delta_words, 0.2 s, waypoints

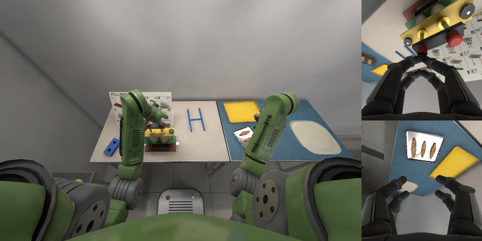R 453 533 343, 43 87 25, -51 0 86, 59, tips 19 -38 146, 18 37 146, -18 38 146, -18 -37 146. L -105 531 370, 20 90 38, -87 -1 49, 0, tips 18 6 146, 18 -5 146, -18 -5 147, -18 5 147. Base. Camera 1673, 0 83 56, 100 0 0

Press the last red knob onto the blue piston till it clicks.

R down 1 away 1 open 1t500500500i500500500m500499500r500500500 L right 1 up 6 tipnear 1t501493496i500512494m500513493r500487493 B500500500
